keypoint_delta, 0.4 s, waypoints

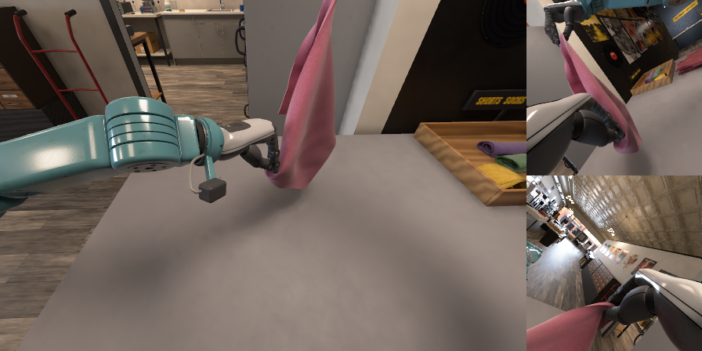R 104 -2 399, -53 82 22, -75 -57 32, 0, tips 17 40 126, 22 51 126, 7 49 126. L 19 252 297, 40 89 21, -59 42 -69, 0, tips 11 -48 123, 21 -44 123, 1 -53 126. Base. Head 0 43. Camera 1285, 0 68 73, 100 0 0

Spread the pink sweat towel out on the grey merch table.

R500500500504502498497497501t502536481i497475487m497488493 L507496493500500498500500498t507472485i498516490m504513493 B500500500
